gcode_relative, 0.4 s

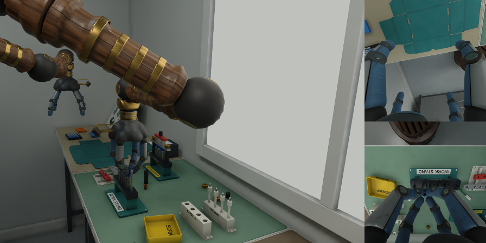R 523 -209 144, 0 0 -100, 98 20 0, 14, tips 0 -18 178, 16 0 178, 0 16 178, -18 -1 178. L 823 446 240, 0 0 -100, 0 -100 0, 195, tips 0 110 179, 110 0 179, 0 -110 179, -110 0 179. Camera -233 -817 520, 87 46 -20, 47 -88 4

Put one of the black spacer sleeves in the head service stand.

T1 G91 G1 X58.2 Y17.1 Z24.9 A0.2 B-0.1 C-4.4 S29.0
T1 M100 (thumb) 0.0 -6.8 0.9
T1 M100 (index) 7.8 0.0 0.8
T1 M100 (middle) 0.0 7.5 0.0
T1 M100 (ring) -6.2 0.5 0.4
T2 G91 G1 X-0.2 Y0.1 Z0.0
